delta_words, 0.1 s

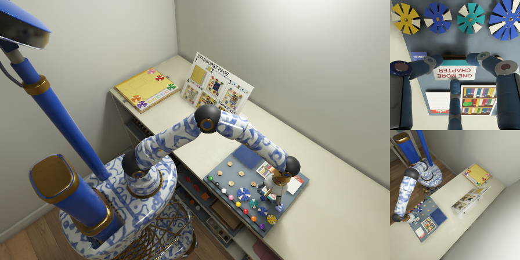R 323 916 359, 0 100 0, -22 0 97, 44, tips 0 -29 146, 26 13 146, -28 16 147. Base. Camera 983, 0 79 62, 100 0 0

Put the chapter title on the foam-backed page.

R left 1 away 1 tipaway 0 close 15t500503499i495499499m507496498 B501517499
